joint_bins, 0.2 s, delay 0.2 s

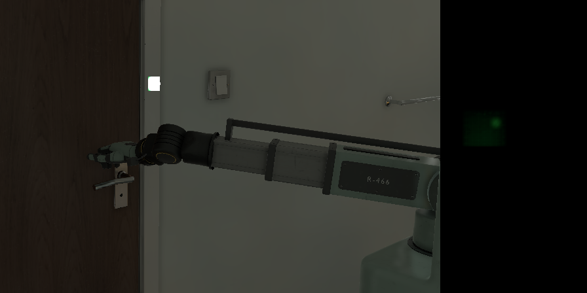R joints -34 95 103 103 -50 -42 55, 773 351 1040, 52 0 -86, 86 0 52, 0, tips 64 96 79, 23 80 105, 5 84 111, -13 78 106. Torso joints 597. Camera -458 1206 1430, 69 -69 -20, -70 -71 3

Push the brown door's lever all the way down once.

129 120 129 129 121 133 137 0 128 128 128 128 128 128 128 128 128 128 128 128 128
